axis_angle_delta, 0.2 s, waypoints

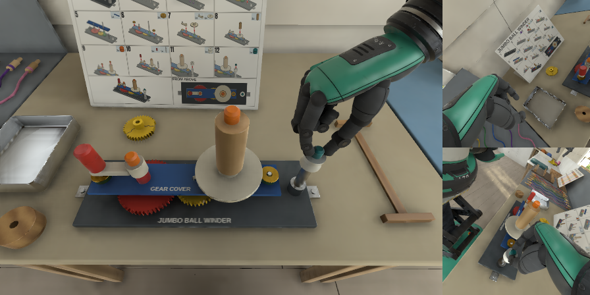R 390 -132 135, -20 1 -98, 0 100 1, 3, tips 15 33 124, 16 59 125, 6 44 74, -10 41 65, -21 39 59. L 423 443 305, -4 -9 -99, -90 43 0, 15, tips 15 -26 124, 15 -68 126, 6 -44 74, -10 -40 66, -21 -39 60. Base. Head 0 34. Camera 218 0 356, 61 0 -79, 0 -100 0

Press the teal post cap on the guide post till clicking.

right position: 0.0 0.0 0.0; gripper: 0.0; thumb: 0.1 1.1 -0.4; index: 0.2 -1.3 -0.4; middle: 0.0 0.0 -0.3; ring: 0.0 0.0 -0.3; little: 0.1 0.0 -0.3
left position: 0.0 0.0 0.0; gripper: 1.5; thumb: 0.0 0.0 0.0; index: 0.0 0.0 0.0; middle: 0.0 0.0 0.0; little: 0.0 0.0 -0.1
base: 0.0 0.0 0.0
